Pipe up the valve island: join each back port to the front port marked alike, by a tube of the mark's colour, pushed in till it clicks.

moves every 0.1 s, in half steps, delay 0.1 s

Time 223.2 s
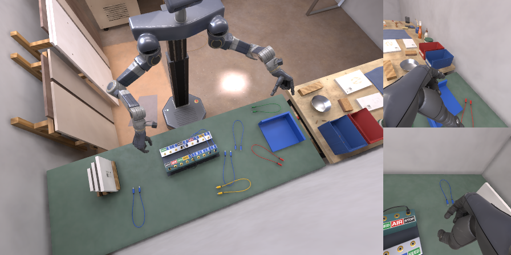C570 R436757311527595488463499407015t515526624i515567625m506543574r490541565l478539559e384738399 L631717382503564424400500496072t515513623i515394624m506457574r490459566l478461559e607738477

R375500458497522496500e485492515
R375506458497520496500e490494510
R378510460499520497500e494492503
R389516466499516497500e498494499
R409520472499512497500e502496496
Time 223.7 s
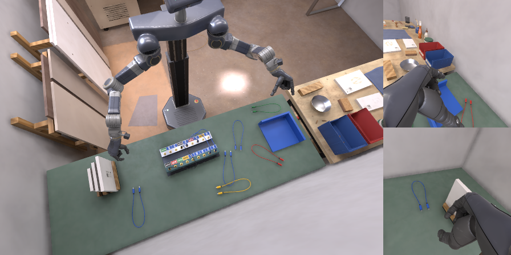C570 R402758299528594482446500416015t515526624i515567625m506543574r490541565l478539559e380736403 L630717382503564424400500496072t515513623i515394624m506457574r490459566l478461559e607738477

R436520480498508499500e502498496
R464516487
R484508496
R495502502500502500500
hold
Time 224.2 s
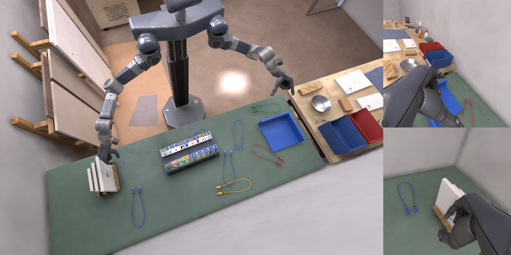C570 R390762295528594480442500418015t515526624i515567625m506543574r490541565l478539559e380735403 L631717382503564424400500496072t515513623i515394624m506457574r490459566l478461559e607738477

hold
hold
B501499506
B502496515
R498500499 B503493526
R497502498 B503491536
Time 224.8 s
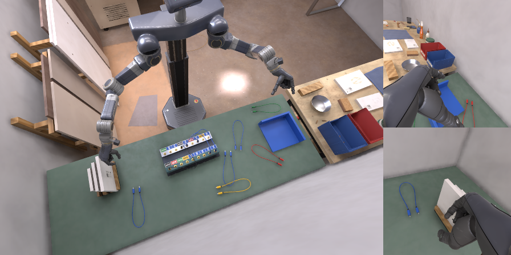C570 R393762293528594480443500418015t515526624i515567625m506543574r490541565l478539559e381736400 L632717384505564424400500494072t515513623i515394624m506457574r490459566l478461559e607738479

B505489546
B506487554
B507485562
B507484567
B508483572
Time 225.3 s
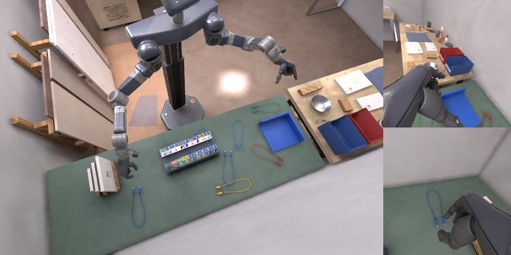C570 R429762272532594487462500408015t515526624i515567625m506543574r490541565l478539559e397735372 L643717412521564426404500473072t515513623i515394624m506457574r490459566l478461559e597738502

B508483575
B508483577
B508482577
B508482576
B508483573
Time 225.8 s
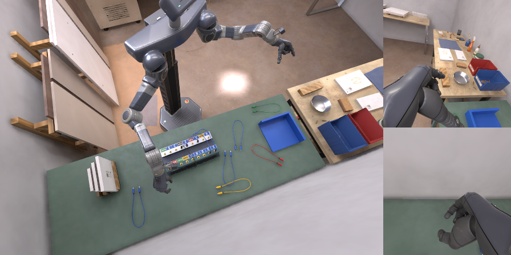C570 R478762258534594496487500401015t515526624i515567625m506543574r490541565l478539559e418735348 L648717449539564434414500449072t515513623i515394624m506457574r490459566l478461559e582738522

B508483570
B507484564
B506487556
B505489548
B504491539
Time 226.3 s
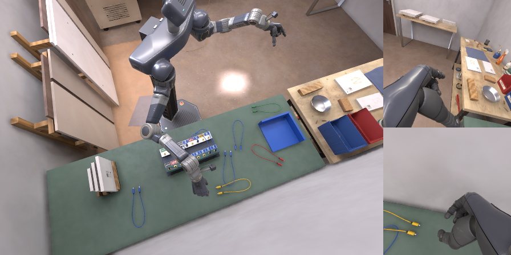C570 R531762257534594505515500401015t515526624i515567625m506543574r490541565l478539559e450735327 L642717488556564448431500427072t515513623i515394624m506457574r490459566l478461559e557738541

B503493529
B502496519
B501498509
hold
hold
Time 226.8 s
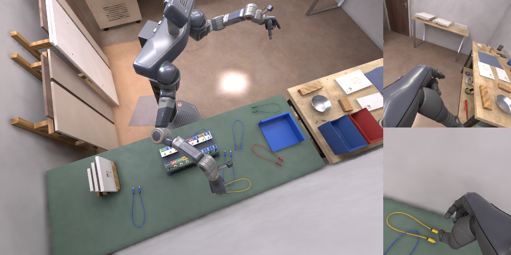C570 R547762260533594508523500403015t515526624i515567625m506543574r490541565l478539559e459735324 L639717499560564452438500422072t515513623i515394624m506457574r490459566l478461559e551738544

hold
hold
hold
hold
hold
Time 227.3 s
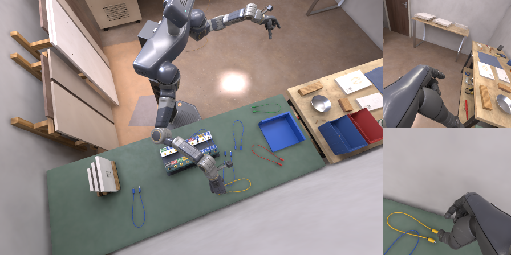C570 R547762260534594508523500403015t515526624i515567625m506543574r490541565l478539559e458735324 L639717499560564452437500422072t515513623i515394624m506457574r490459566l478461559e551738544

hold
Rt500498501i500504501
Rt500488502i499515502
Rt499474502i499528501
Rt500467499i500532498
Rt500473497i501523496
hold
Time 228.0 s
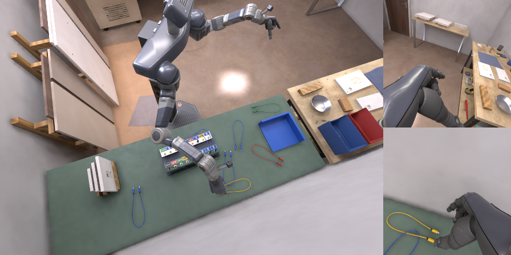C570 R547762260534594508523500403051t514502626i514594627m506543574r490541565l478539559e458735324 L639717499560564452437500422072t515513623i515394624m506457574r490459566l478461559e551738544

hold
hold
R498514498t501502500i500498500
R500532498t500510501i499490500
R503558495t500514501i500490500
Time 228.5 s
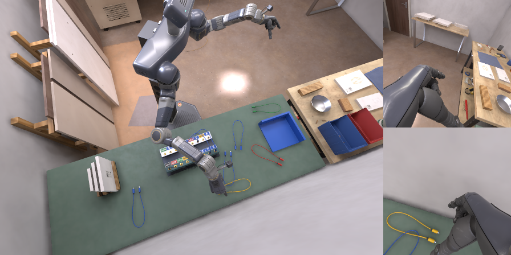C570 R547764260534594508523500403066t515489623i515598626m506543574r490541565l478539559e459737324 L639717499560564452438500422072t515513623i515394624m506457574r490459566l478461559e551738544

R505580495t500514498
R503602495t500512492i500492489e514536515
R503614495t501514483i501489483e516536517
R503618495i501490483e521538520
R502616498t500512490i501491491e527536518
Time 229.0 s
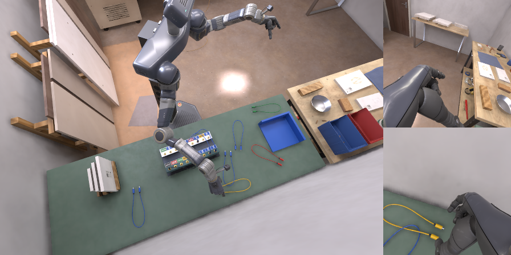C570 R549789259534594508523500403034t516512613i516580613m506543574r490541565l478539559e462747329 L639717499560564452437500422072t515513623i515394624m506457574r490459566l478461559e551738544

R500606498t501511496i501490497e526530517
R500590498t500507499i500498499e528522514
R498564500t501504498i501496498m500500499r500500499l501500499
R496538499t500498500i501497500m500501500r500500501l501500500
R496518499t500499500i500496501
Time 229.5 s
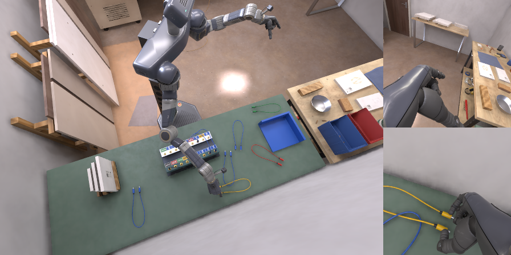C570 R549813259534594508523500403019t517524606i517572607m506543574r490541565l479539559e467753333 L639717499560564452438500422072t515513623i515394624m506457574r490459566l478461559e551738544

Rt500501500i500497501m500500501
Rt501504500
Rt500506498i501494497m500500499r500500499l500500499
Rt500502500i500499500m500500499r500499500l500501500
R496504501500506500500t500504499i501494498m500500499r500500499l500500499
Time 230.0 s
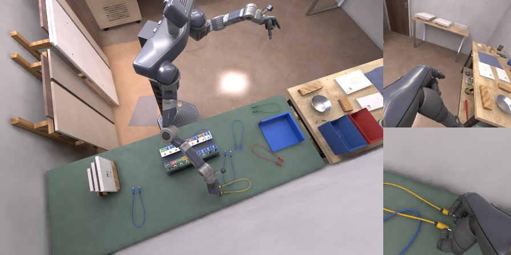C570 R549814259534594508523500403013t517527606i518566606m506544574r490541566l479539559e467753333 L639717499560564452437500422072t515513623i515394624m506457574r490459566l478461559e551738544

R494506501500516500500t500499501i499502501m500500501r500500501l500500501
R492508502500526500500
R493510504500530500500
R491512504500532500500i500502501
R492516502500528500500
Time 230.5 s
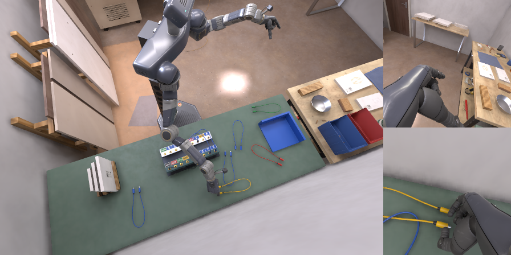C570 R548816259534594502506500400014t517527606i517567607m506544574r490540567l479539560e468756335 L639717499560564452438500422072t515513623i515394624m506457574r490459566l478461559e551738544

R494526501500518500500
R496532501
R498526500e512498497
R496516499
hold
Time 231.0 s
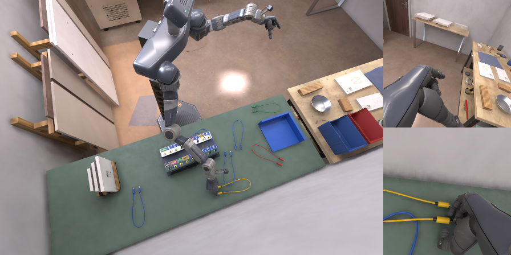C570 R547822260534594497492500400014t517526606i517568608m506544574r490540567l479539560e471758336 L639717499560564452438500422072t515513623i515394624m506457574r490459566l478461559e551738544

hold
R498502500
hold
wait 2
R503504497500488500500t500505500i500495500
R509506494500476500500
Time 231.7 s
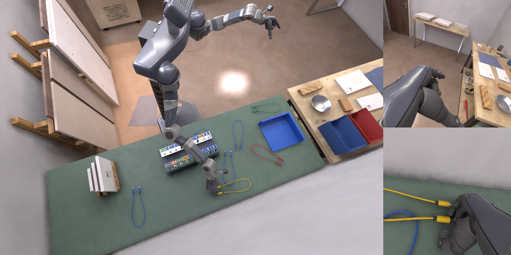C570 R548823259534594498495500400013t517527606i517567608m506544574r490540567l479539560e471757336 L639717499560564452438500422072t515513623i515394624m506457574r490459566l478461559e551738544

R507504494500474500500i500495500
R501504496500474500500i501495500
R497504497500472500500i501495500
R495504497500474500500t500501500i501495500
R495504497500484500500t500503500i500495500
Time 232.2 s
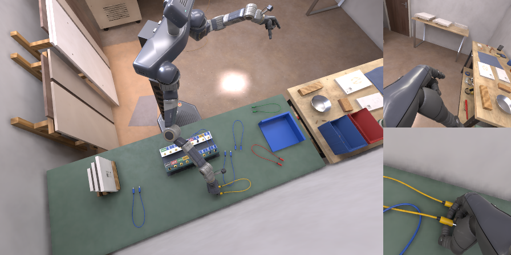C570 R549823259533594507521500402004t518532606i519559608m506544574r490540567l479539560e471755334 L639717499560564452437500422072t515513623i515394624m506457574r490459566l478461559e551738544

Rt500503500i500495500
Rt500502500i500498499r500500499
Rt501508496i502492495m500500498r500500497l500500498
Rt501514492i503487491m500500497l501500497
Rt501516491i503485490m500500497r500500497
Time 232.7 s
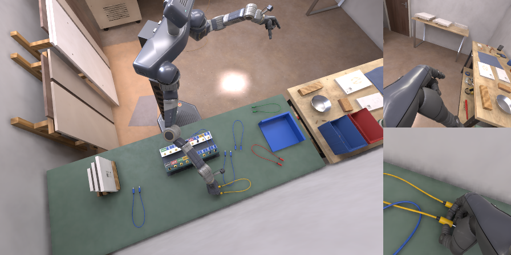C570 R549823259533594508523500403001t518534605i519556607m506544573r490540564l479539558e471755334 L639717499560564452438500422072t515513623i515394624m506457574r490459566l478461559e551738544

Rt501514493i502486492m500500497r500500497l501501497
R498500500t501509497i502491496m500500497r500500497
R498492500t501506498i501493497m500500497r500500497l501500498
R498480500m500500497r500500497l500500498
R498464498502500498500m500500497l500500498
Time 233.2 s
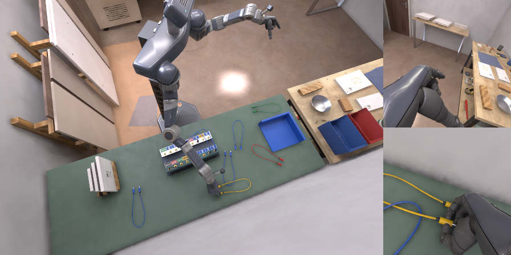C570 R549822259533594508523500403001t517534606i520556608m506544569r490540561l479540555e471755334 L639717499560564452437500422072t515513623i515394624m506457574r490459566l478461559e551738544

R498450500m500500497r500501497l500500498e483486489
R496436501499502496500m500500497l500501498e479484488
R498428502499502496500e479484490
R499418504501502494500t501507496m500501498r500501498e479482488
R499410504503502493500
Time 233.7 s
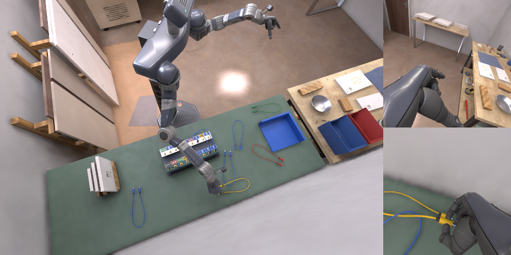C570 R549802260537593507521499402001t518534606i519556608m506544564r490541557l479541552e463751331 L639717499560564452438500422072t515513623i515394624m506457574r490459566l478461559e551738544

R499408506502500491500t501508496i501492496r499501499l500501499
R502408508500500490500t501507496m500501499r499501499
R502408510500500490500
R500410510500500490500r500501499e487476487
R501410512498498490500e487472487
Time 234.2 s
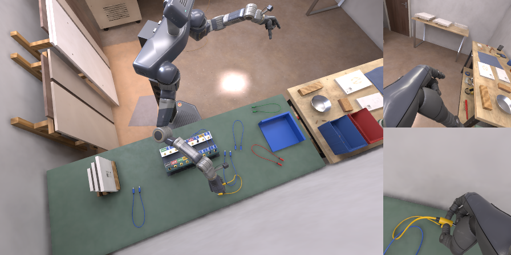C570 R550776262545589507521497402002t518534606i519556608m506545563r490542556l478542551e457746329 L639717499560564452438500422072t515513623i515394624m506457574r490459566l478461559e551738544

R503410514498496490500e491474488
R504410518495494489500e493478489
R504412519495494489500e493478489
R505412521493494489500e497476488
R506412525493494489500e500476490
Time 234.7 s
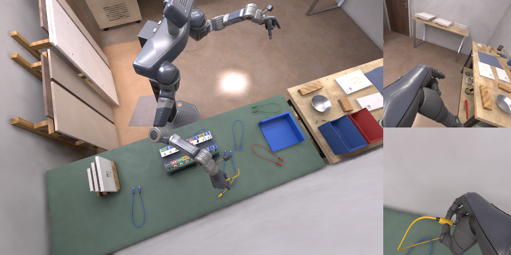C570 R553751267553585504524490404002t518534606i519556608m506545563r490543556l478542551e454740326 L639717499560564452438500422072t515513623i515394624m506457574r490459566l478461559e551738544

R507414529493492489500e500476490
R509416529491490490500e502476489
R510418533490490490500e502476489
R510418537490490490500e504474489
R511420540488488491500e504476491
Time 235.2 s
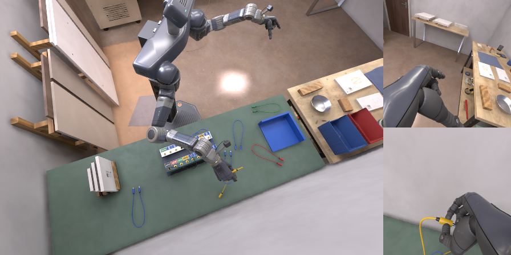C570 R556729275559580502530480407002t518534606i519556608m506545563r490543556l478542551e453735324 L639717499560564452438500422072t515513623i515394624m506457574r490459566l478461559e551738544

R513422546485486489500e508480492
R514426550483486489500e506480492
R516430554484486491500e508476490
R517432558483486489500
R518436560481484490500
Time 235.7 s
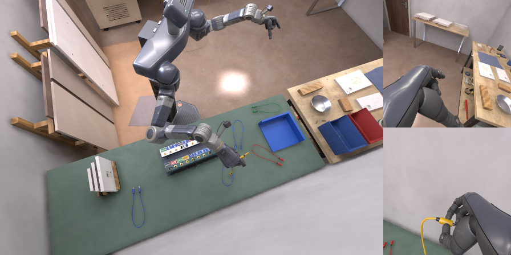C570 R561708289566575498539463416002t518534606i519556608m506545563r490543556l478542551e453728322 L639717499560564452438500422072t515513623i515394624m506457574r490459566l478461559e551738544

R519440563479484490500
R520444569479484490500e515480493
R520450571477482491500
R523456575474482494500
R524460577474482494500
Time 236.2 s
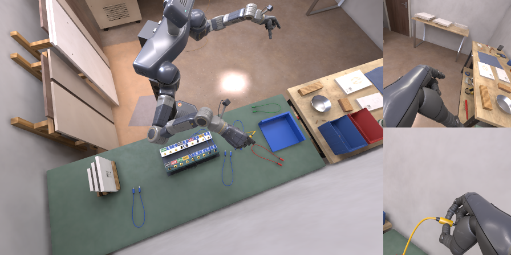C570 R567692308573568494548444432002t518534606i519556608m506545563r490543556l478542551e456724321 L639717499560564452438500422072t515513623i515394624m506457574r490459566l478461559e551738544

R524464579473482492500e527484494
R525470581472480492500e525484494
R525474583470480495500e534482494
R525480584470482495500e540482495
R525484584470484495500e542478496
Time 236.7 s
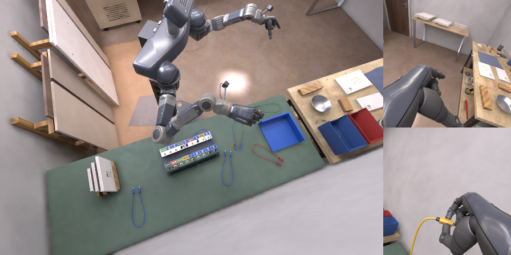C570 R576682334578561489554424463002t518534606i519556608m506545563r490543556l478542551e465718319 L639717499560564452438500422072t515513623i515394624m506457574r490459566l478461559e551738544

R524488579476486495500e545478498
R520490571481488496500
R516494560487492497500
R514496550491494498500
R508498537494496499500
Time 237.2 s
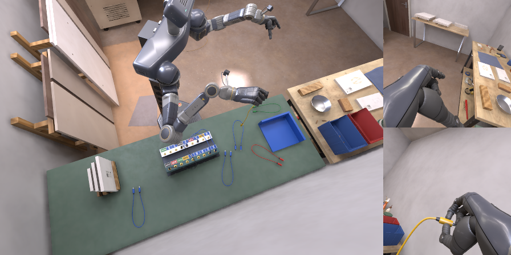C570 R583679351581557487554418481002t518534606i519556608m506545563r490543556l478542551e474714318 L639717499560564452438500422072t515513623i515394624m506457574r490459566l478461559e551738544

R503500524
R500500510
hold
hold
hold
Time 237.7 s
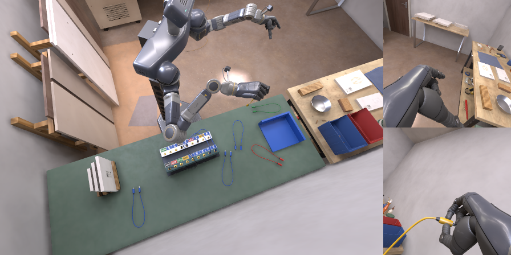C570 R584679356581556486554418484002t518534606i519556608m506545563r490543556l478542551e479713319 L639717499560564452437500422072t515513623i515394624m506457574r490459566l478461559e551738544

hold
hold
hold
hold
hold
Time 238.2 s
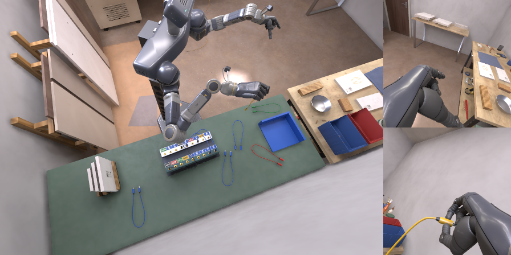C570 R584679356581557486554418484002t518534606i519556608m506545563r490543556l478542551e479713319 L639717499560564452438500422072t515513623i515394624m506457574r490459566l478461559e551738544

hold
hold
hold
hold
hold
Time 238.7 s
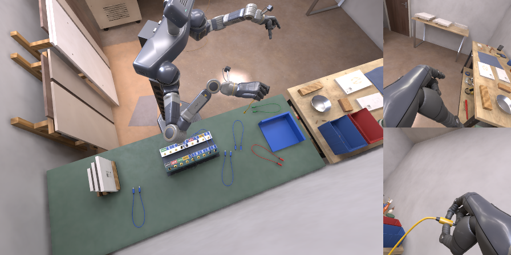C570 R584679356581557486554418484002t518534606i519556608m506545563r490543556l478542551e479713319 L639717499560564452438500422072t515513623i515394624m506457574r490459566l478461559e551738544

hold
hold
Rt502507496i500493496
hold
hold
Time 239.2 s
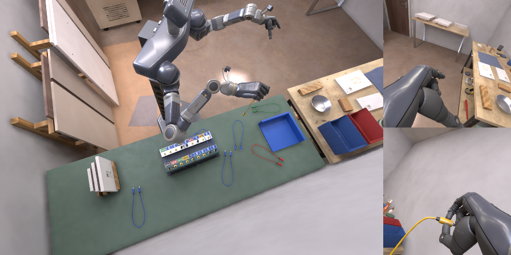C570 R584679356581557486554418484002t518534606i518556608m506545563r490543556l478542551e479713319 L639717499560564452438500422072t515513623i515394624m506457574r490459566l478461559e551738544

hold
hold
hold
hold
hold
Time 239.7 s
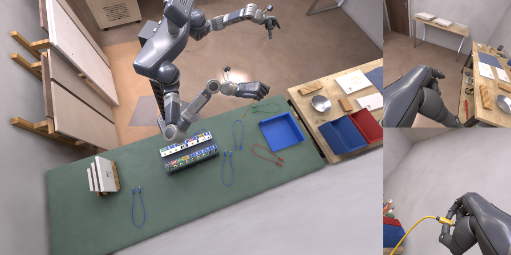C570 R584679356581557486554418484002t518534606i518556608m506545563r490543556l478542551e479713319 L639717499560564452438500422072t515513623i515394624m506457574r490459566l478461559e551738544

hold
hold
hold
hold
hold
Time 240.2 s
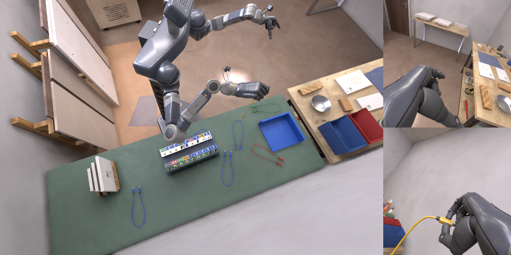C570 R584679356581557486554418484002t518534606i518556608m506545563r490543556l478542551e479713319 L639717499560564452438500422072t515513623i515394624m506457574r490459566l478461559e551738544

hold
hold
hold
hold
hold
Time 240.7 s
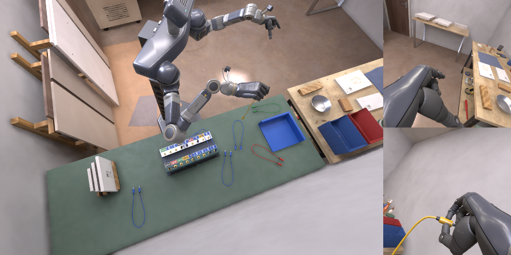C570 R584679356581557486554418484002t518534606i518556608m506545563r490543556l478542551e479713319 L639717499560564452437500422072t515513623i515394624m506457574r490459566l478461559e551738544

hold
hold
hold
hold
hold
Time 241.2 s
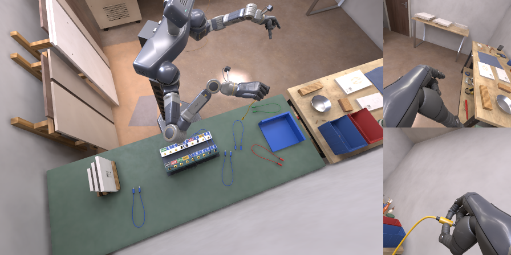C570 R584679356581557486554418484002t518534606i518556608m506545563r490543556l478542551e479713319 L639717499560564452437500422072t515513623i515394624m506457574r490459566l478461559e551738544

hold
hold
hold
hold
hold
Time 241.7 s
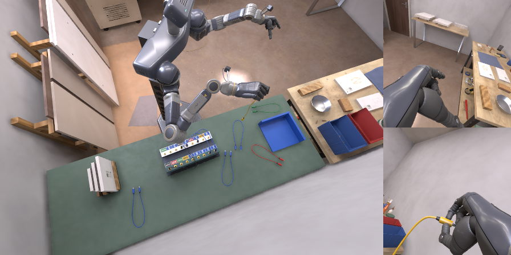C570 R584679356581557486554418484002t518534606i518556608m506545563r490543556l478542551e479713319 L639717499560564452437500422072t515513623i515394624m506457574r490459566l478461559e551738544

hold
hold
hold
hold
hold
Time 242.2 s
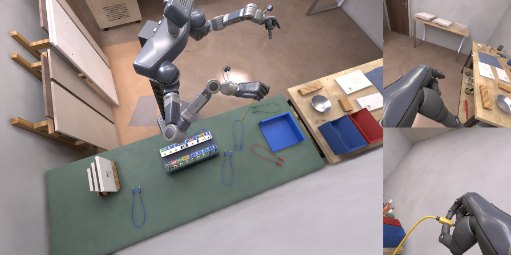C570 R584679356581557486554418484002t518534606i518556608m506545563r490543556l478542551e479713319 L639717499560564452437500422072t515513623i515394624m506457574r490459566l478461559e551738544

hold
hold
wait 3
B500499498
B498498491
B496496481
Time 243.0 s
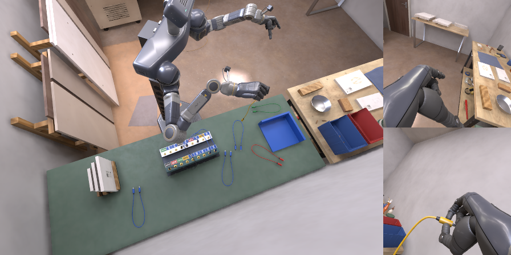C570 R584679356581557486554418484002t518534606i518556608m506545563r490543556l478542551e479713319 L639717498560564452437500422072t515513623i515394624m506457574r490459566l478461559e551738544

B494494470
B492491460
B490489451
Rt500507496i502493496 B488488443
B486487436
